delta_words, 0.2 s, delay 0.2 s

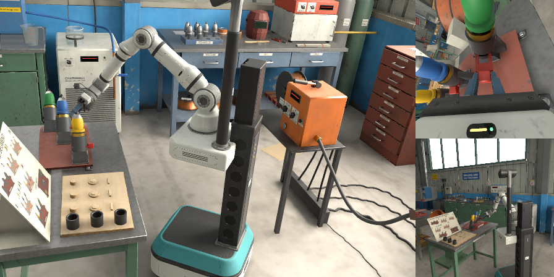R -596 901 1909, -50 52 -69, -22 69 69, 27. Base. Camera 999, 4 45 89, 100 -8 0

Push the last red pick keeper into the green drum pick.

R left 19 up 1 near 5 tipaway 0 close 14 B500500500
